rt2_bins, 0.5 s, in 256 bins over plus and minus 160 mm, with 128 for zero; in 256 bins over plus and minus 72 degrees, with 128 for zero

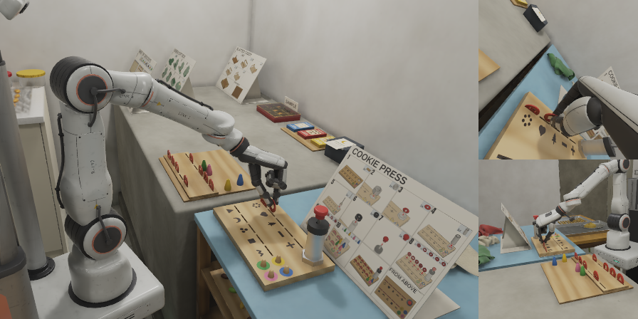R 572 -105 892, 0 -36 -93, 92 -36 13, 0, tips 22 56 176, 24 76 179, 9 64 89, -14 61 79, -31 60 72. Base. Camera -196 -792 1520, 60 67 -44, 76 -65 6

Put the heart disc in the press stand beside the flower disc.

0 128 128 122 127 128 129 255 128 128 128 128 128 128 128 128 128 128 128 128 128 128 128 128 128 128
